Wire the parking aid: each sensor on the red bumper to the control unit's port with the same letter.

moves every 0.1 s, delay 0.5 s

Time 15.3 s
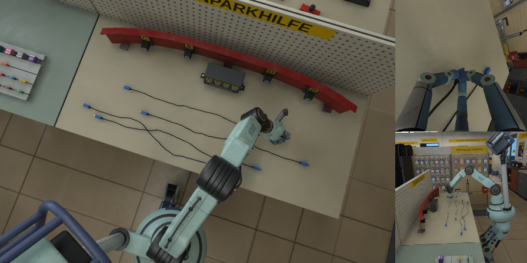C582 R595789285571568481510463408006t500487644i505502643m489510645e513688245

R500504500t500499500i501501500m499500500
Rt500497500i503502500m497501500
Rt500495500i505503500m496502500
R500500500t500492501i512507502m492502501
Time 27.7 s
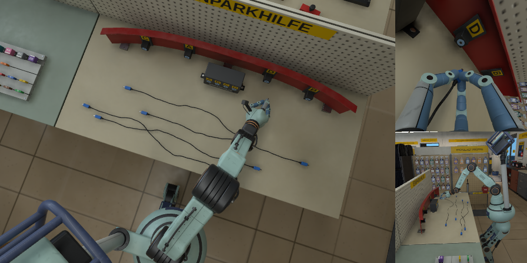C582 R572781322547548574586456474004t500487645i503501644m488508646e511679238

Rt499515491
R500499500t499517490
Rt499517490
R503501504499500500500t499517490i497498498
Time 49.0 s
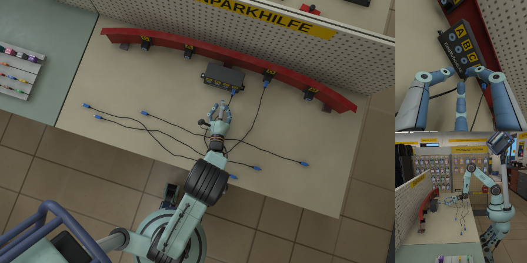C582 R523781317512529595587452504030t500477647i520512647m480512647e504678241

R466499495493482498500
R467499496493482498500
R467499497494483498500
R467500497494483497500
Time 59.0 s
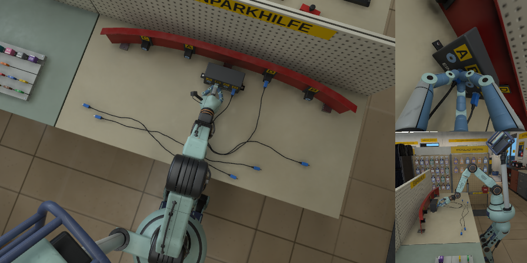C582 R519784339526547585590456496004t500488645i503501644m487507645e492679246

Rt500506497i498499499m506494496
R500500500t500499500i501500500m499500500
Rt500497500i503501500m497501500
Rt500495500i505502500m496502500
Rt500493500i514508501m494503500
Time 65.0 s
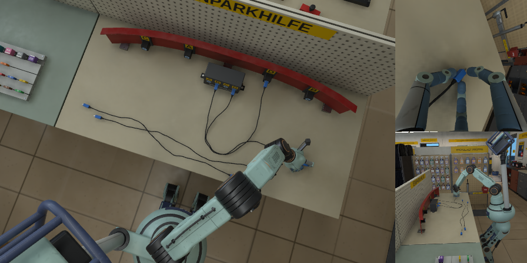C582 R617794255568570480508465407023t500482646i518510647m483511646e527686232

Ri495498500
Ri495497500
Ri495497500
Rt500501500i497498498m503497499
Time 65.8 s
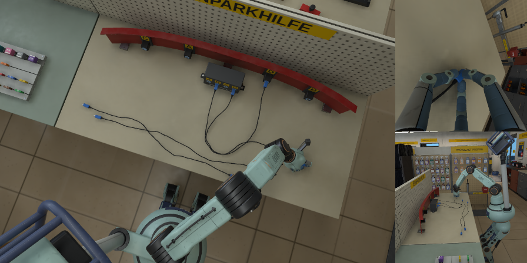C582 R617794255568570479508465407012t500485646i508505647m486509647e527687232

R500495500t500506497i491495494m508494495
R500490500t500507497i491495495m510494495
R499487500t500508496i494496497m511493494
R499484499i496498498
R500484499t500508496i497498498m510492494
R500489500
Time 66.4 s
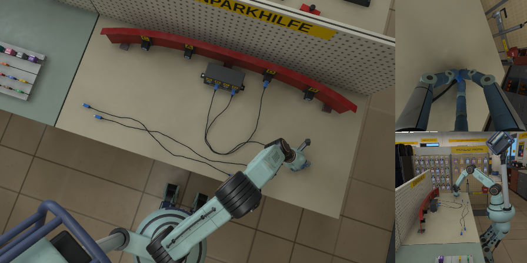C582 R617794255568570479508464407009t500486646i507504646m487508646e527687232

hold
Ri497498499m509491494
hold
R500499501500499499500t500510494i495497497m511489492
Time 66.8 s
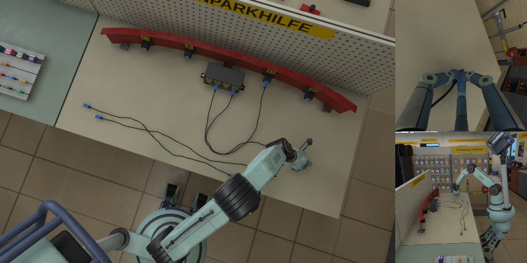C582 R617789255568570479508465407005t500486646i503502644m488509646e525683231

R500494506499493497500t500514492i491495494m516487489
R499489512499486495500m516486488
R498489517499483493500
R498493520499482493500t500514493
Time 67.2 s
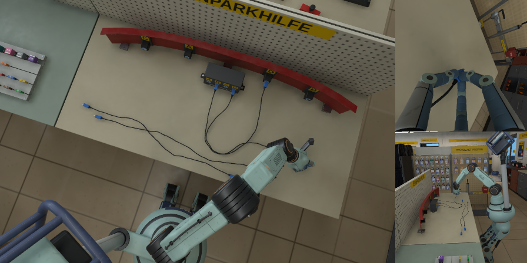C582 R617786255568570479508465407006t500486646i503502644m488508646e524682230

R499496522499482493500m516485488
R499497522500482494500i492496495
R498498522501482494500
R499498522501482494500t499516491i491495494m517484487
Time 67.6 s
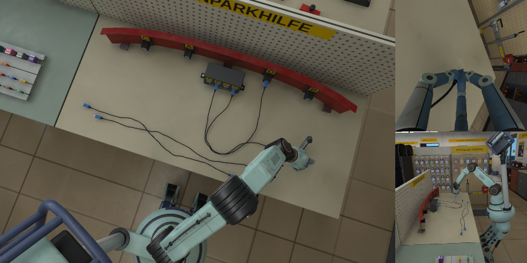C582 R617784257573567486517463409004t500487645i503502644m488508646e522680229

R499499522501481495500t499518490i489494493m519483485
R500499522501481495500t499520488i487492491m521481482
R500499522502481496500t499520488i486492490m522480481
R500499523502480496500t499520488
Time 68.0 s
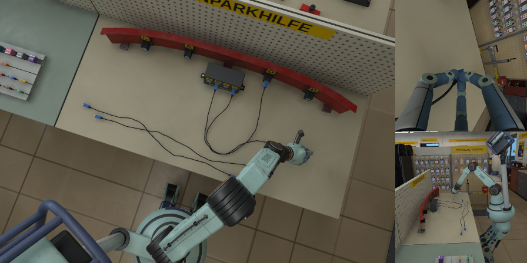C582 R616781267580560506536460416004t500487646i503502644m488508646e521678229

R500499523502480496500t499520488i487493491
R501500523502481497500t499521487i488493491
R501501523502481498500
R501501523502480498500
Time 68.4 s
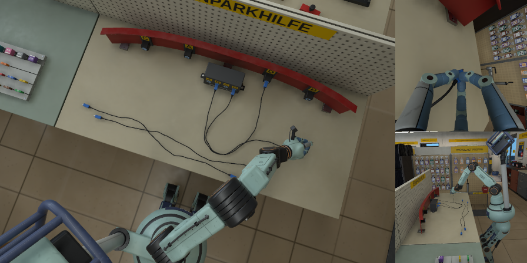C582 R616781277580553528554457428004t500487645i502501644m488508645e522679228

R502501523501480498500t499521487i489493492m523480480
R502501523501481498500
R503502523501481499500
R503502523501480500500t499521487i490494493m523479480
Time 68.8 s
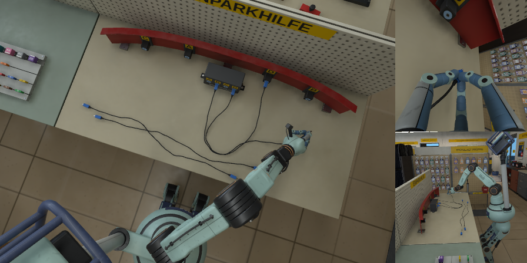C582 R616780288571548551570456444003t500487645i502501644m488507645e526681227

R504502523501480500500
R504503522501482499500
R504505522501486499500t499521487i491494494m523479479
R504505521500491500500t499519489i494496497m520480482
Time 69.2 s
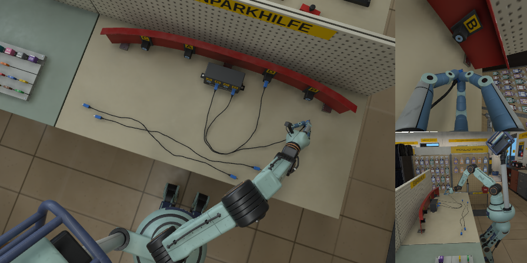C582 R616781297557546568581455462003t500487645i502501644m488507645e532687227

R503503514500496500500t499515491i498498499m516482486
Rt499516491m517482486
Rt499517490i497498498
Rt499517490
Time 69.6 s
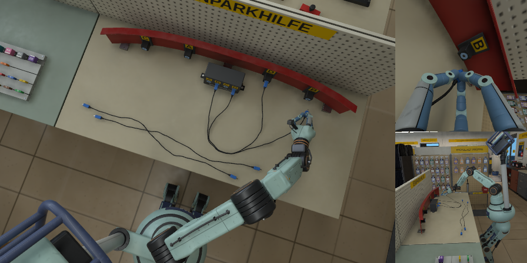C582 R617782309533544583589455488003t500487645i502501644m488507645e539696227

Rt499517490
R500500501t499517490
R502500506500498500500t499517490
R504500511499497501500t499517490
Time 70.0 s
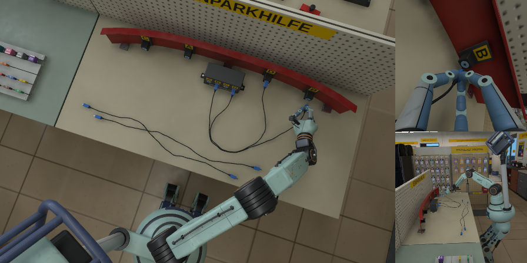C582 R618784315527544586589455495004t500487645i503501644m488507645e542702228

R504501511t499517490
R502500507t499517490
R501499505t499517490
R501499504t499517490
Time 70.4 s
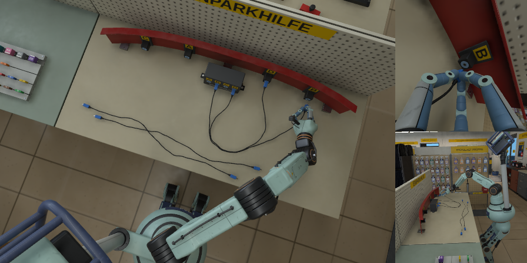C582 R618783315527544586589455496004t500487645i503501644m488507645e542702228

R501500505t499517490
R502501505t499519489i496497498m519480483
R502501506t499521487i494496497m522479481
R502501507t498522486i492495495m524478478
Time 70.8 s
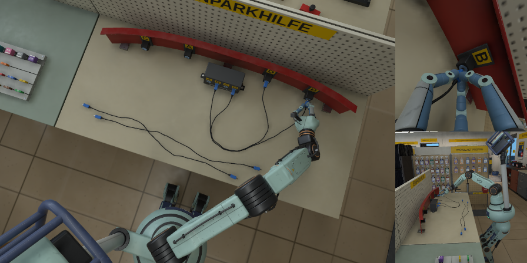C582 R620784319524545586590456498004t500487645i503501644m488507645e543705230

R502502507t498521487m522479480
R502503508t498521487i493496496
R502503508t498521487
Rt498521487i494497497
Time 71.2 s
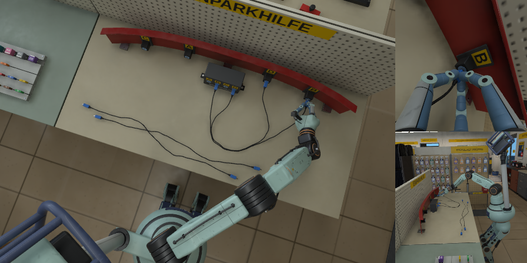C582 R620784320524545586590456498004t500487645i502501644m488507645e543706230

Rt500519490i481489484m524487484
hold
hold
R501503503i484490486m522484484
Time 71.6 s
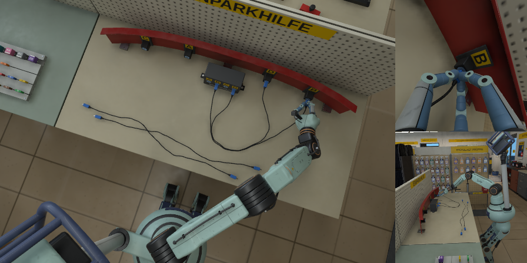C582 R620783320524545586590456498003t500487645i502501644m488507645e543707230

R500503500t500514492i488493490m517487488
R500503500t500505498i496497497m506495497
R500503500t500499500i501500500m499500500
Rt500497500i503502500m497501500
Rt500496500i505503501m496502500
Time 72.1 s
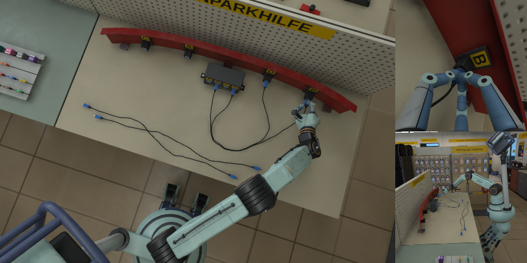C582 R620783321524545586590455498002t500487645i500500642m489508645e543707231

Rt500493500i515509503m493503501
Rt500493500i514508503m494502501
Rt500497501i511506503m498500501
R500501499501500500500i506503502
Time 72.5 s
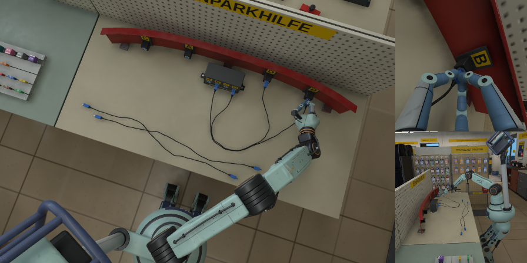C582 R620783321524545586589455498004t500486646i501500642m488509645e543706230

R498503495507501498500i503502501
R497506490512501496500m500499500
R497507488515502496500
R497507488515502496500
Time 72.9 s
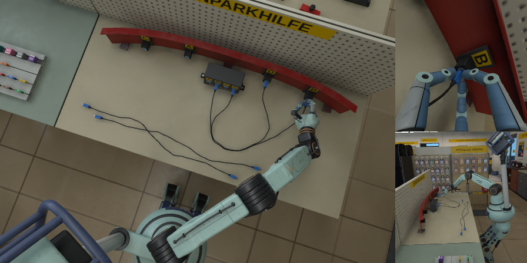C582 R620784321524545586590455498018t500480646i510506644m483511646e543707231

R498505492510501497500
hold
hold
hold
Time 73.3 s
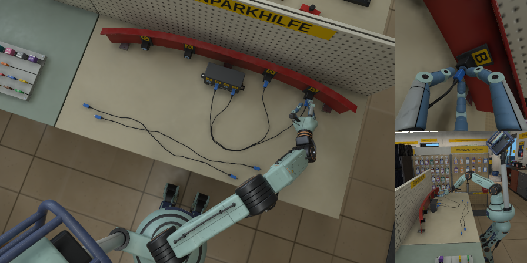C582 R620785319526536589588453493026t500478647i518510646m482511647e544707230

R500501501
R500502502t500506500i496498500m504498500
hold
Rt500506500i496498500m504498500
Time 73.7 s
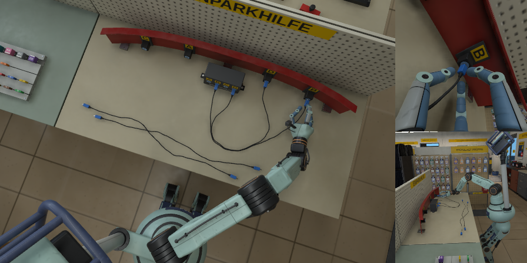C582 R619787315529522593586452485026t500478647i518511646m482511647e546711229

Rt500506500i496498500m504497500
Rt500506500i496498500m504497500
Rt500506500i496497500m504497500
Rt500506500i496497500m505498500
Rt500501500i496497500m505498500
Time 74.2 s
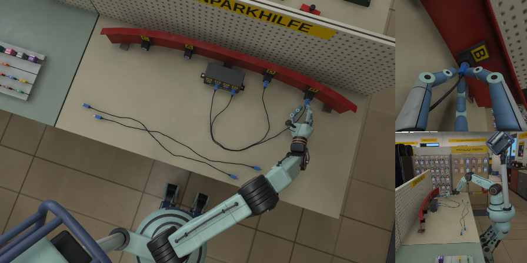C582 R619787316529522593586452485020t500483647i516509646m484509647e546712230

Rt500502499i499499499m502499499
Rt500510495i491494494m510494494
Rt500516492i483490489m517490489
Rt500517491i482490489m519489488
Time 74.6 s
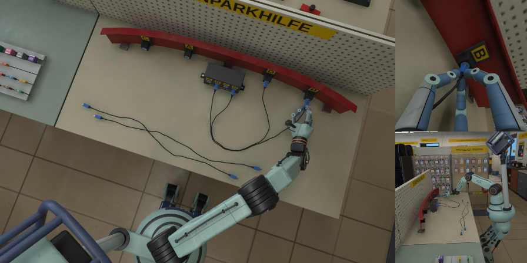C582 R619787316529522593586452485009t500490647i511507647m488506647e546712230

Rt500517490i481489488m520488486
R501500502t500517490i480488487m521487485
R501498504
R502498506
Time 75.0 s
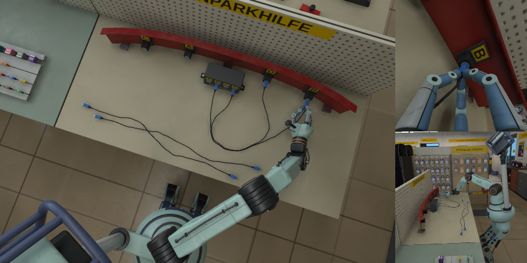C582 R619787316529522593586452485005t500491647i510506646m490505647e546712230

R502500508
R502501510
R502501512
R502502514
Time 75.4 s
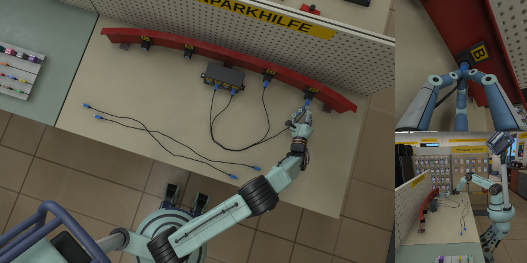C582 R619787316529522593586452484003t500493647i509505646m491506647e546711229

R502502515
hold
hold
R500502510
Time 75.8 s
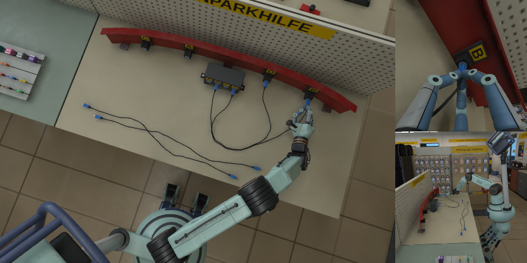C582 R620786316529522593586452484002t500493647i508505646m491506647e546712229

R498502505i481490487m521488486
R498502504t500511493i487493491m515491490
R499501505t500499497i497499497m504497496
Rt500491500i505503501m496502500
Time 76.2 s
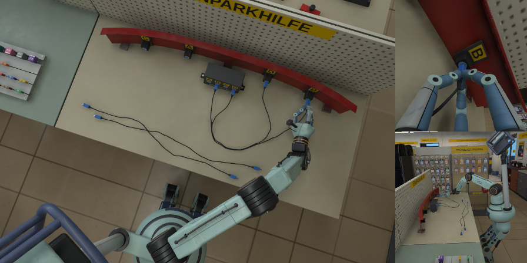C582 R620786316529522593586452484002t500493647i508504646m491506647e546712230

Rt500491500i506504501m495503500
Rt500492501i507505502m495503501
Rt500497501i504502501
hold
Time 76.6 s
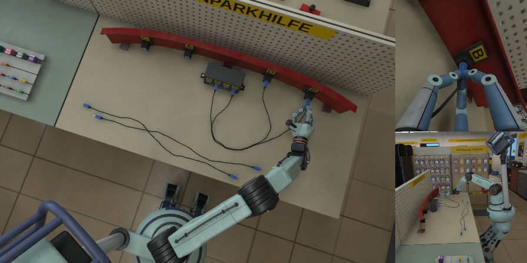C582 R619786316529522593586452484003t500493646i508505646m491506647e546711230

Rt500501500
Rm501500500
hold
hold
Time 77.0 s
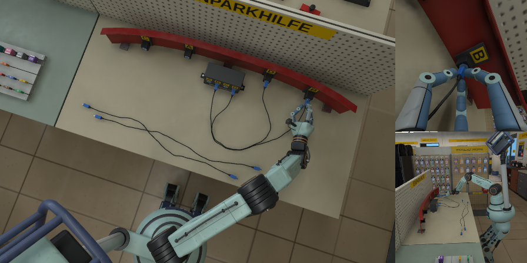C582 R619786317529522593586452485016t500483646i513508646m486508646e546712230

R500502498
R499504496t500505500i496498500m504498500
R499504497
Rt500505500i495497500m504497500
Rt500505500i495497500m504497500
Rt500505500i499500500m504497500
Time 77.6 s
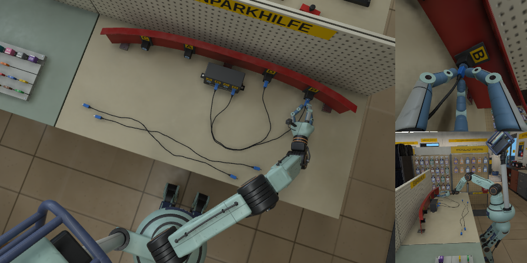C582 R619786317529522593586452485017t500483647i515508647m486508646e546712230

Rt500500499m502499500
R501500500t500507496i490494495m509495495
Rt500513494i484490491m515491491
Rt500514494i483490490m515491490
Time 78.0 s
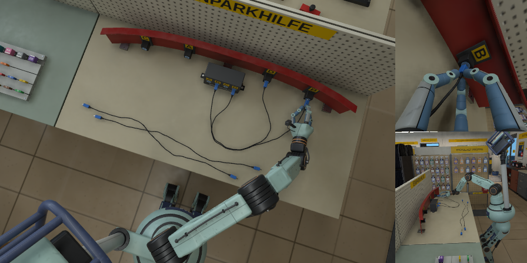C582 R619787316529522593586452485008t500488647i511506647m490506647e546712230

Rt500514493i484490490m516491489
Rt500515492i482489489m517489488
Rt500516491i481488487m519488486
Rt500517490i480488486m520487485
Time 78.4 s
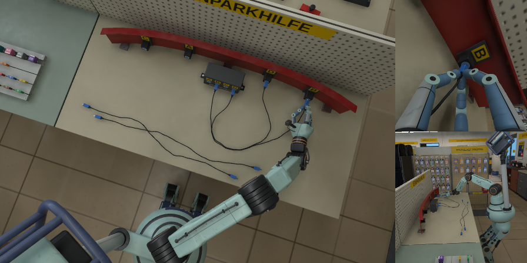C582 R619787316529522593586452485005t500490647i509506647m491505647e546712230

hold
hold
R500499503
R501497504
R501498506499500500500
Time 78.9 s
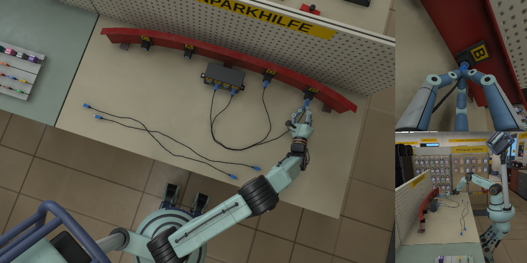C582 R619787316529521593586451484002t500491647i508505646m492506647e546712229

R502500509
R502500511
R502501513
R502501515
R502501516
R502502515
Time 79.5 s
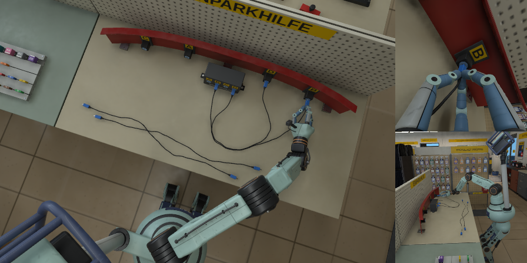C582 R619786316529522593586452484002t500491647i508504646m492506647e546711229

R501502513
R500502508
R498501502
R498501502t500511493i486493491m514491490
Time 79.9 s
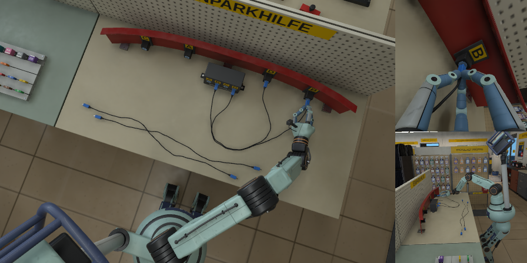C582 R620786316530522593586452484002t500491647i507504646m492506646e546712230

R499501502t500500498i498499497m503497497
Rt500493500i506503500m495502500
Rt500493501i507504501m493502501
Rt500493501i508505502m493503501
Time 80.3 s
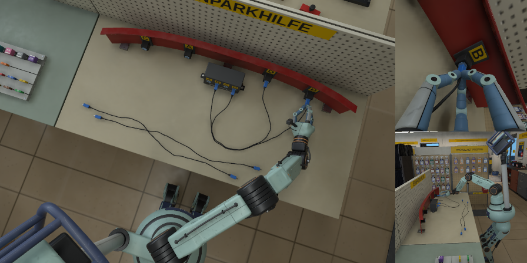C582 R620786317530522593586451484002t500491647i507504646m492506646e546712230

Rt500497500m497501500
Rt500500499i501501501m499500500
Rt500501500i499500500
hold
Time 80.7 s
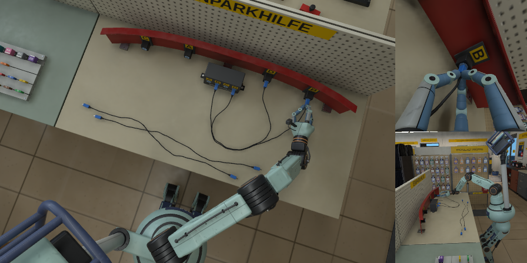C582 R619786317529522593586451484004t500489646i508504645m491506646e546712230

hold
Rm501500500
hold
hold
R500501499
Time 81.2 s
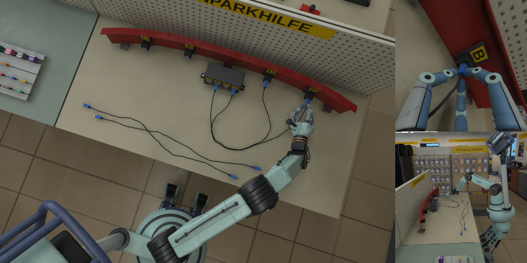C582 R619786317529522593586451485018t500483647i515509647m485508646e546712230

Rt500505500i496497500m504498500
hold
Rt500505500i495497500m504498500
Rt500505500i495497500m504497500
Rt500505500i499500500m504497500
R501501500t500500499i500500499m505497500
Rt500506497i492495496m506497497
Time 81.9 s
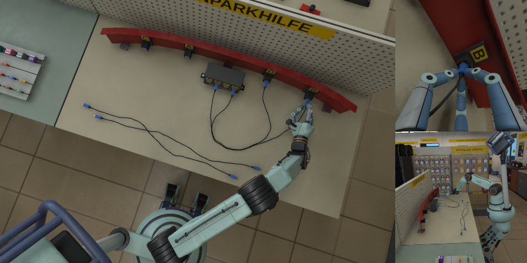C582 R619786317529522593586451485013t500486647i513507647m487507647e546712230

Rt500512494i484491492m513493492
Rt500514493i482490490m515491490
Rt500515492i482489489m517490488
Rt500516491i480488487m518489487
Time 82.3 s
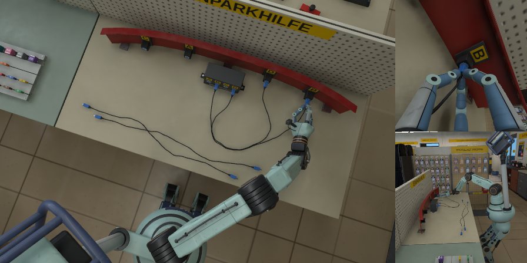C582 R619786317529522593586451485006t500490648i511506648m491505647e546712230

Rt500518490i479487485m520488485
hold
hold
R500501503t500517490
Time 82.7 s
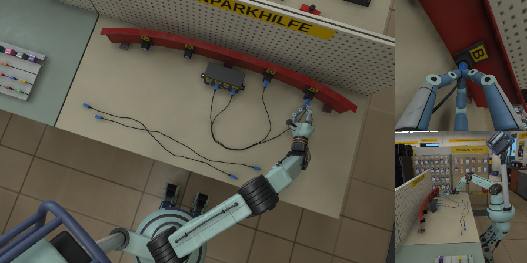C582 R620786317529522593586451484003t500491647i508505647m492505647e546712230

R500500504
R500500507
R501501509
R501501511
R502502512
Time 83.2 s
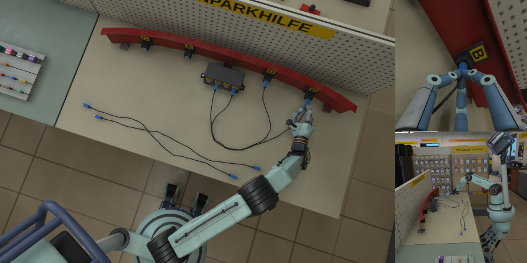C582 R620786317529522593586451484002t500491647i508505647m492505647e546712230

R502502515
R502502516
R502502517
R502502515
